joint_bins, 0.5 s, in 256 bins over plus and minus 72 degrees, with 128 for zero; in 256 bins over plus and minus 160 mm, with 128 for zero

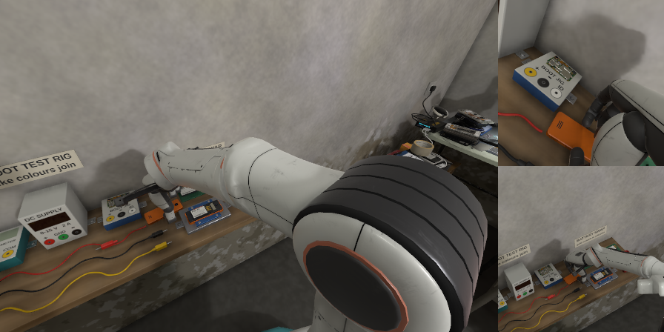R joints -30 0 116 -17 31 6, 544 289 4, 0 1 -100, 92 39 1, 23, tips 24 36 155, 24 98 156, 9 62 94, -14 58 84, -30 58 75. Torso joints 288. Camera 25 137 548, 77 -18 -61, -23 -97 0

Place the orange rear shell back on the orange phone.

133 117 130 130 138 118 16 128 128 128 128 128 128 128 128 126 128 129 126 127 129 126 128
